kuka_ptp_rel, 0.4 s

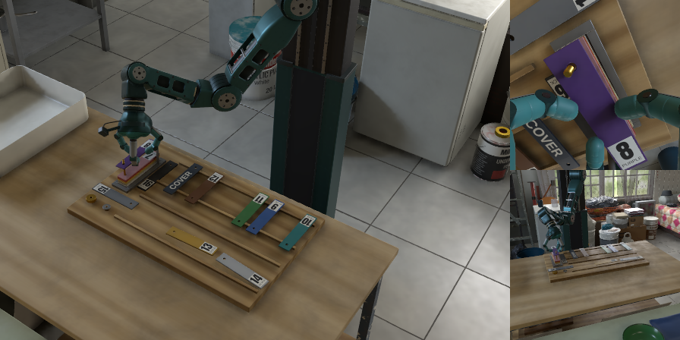R joints 47 29 88 40 -102 119, 443 -293 92, 0 1 -100, -89 -46 0, 40, tips 0 -27 136, 25 15 136, -25 14 136. Torso joints 720. Base. Camera 1652 707 1326, -69 -35 -64, -48 88 3

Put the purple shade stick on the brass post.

PTP_REL {A1 -0.25, A2 -1.75, A3 -3.12, A4 -0.94, A5 4.33, A6 -2.61}
GRIP(38.7)
SET_thumb({thumb_x 0.0, thumb_y -3.4, thumb_z 1.0})
SET_index({index_x 3.7, index_y 1.9, index_z 2.2})
SET_middle({middle_x -2.3, middle_y 1.2, middle_z 1.8})
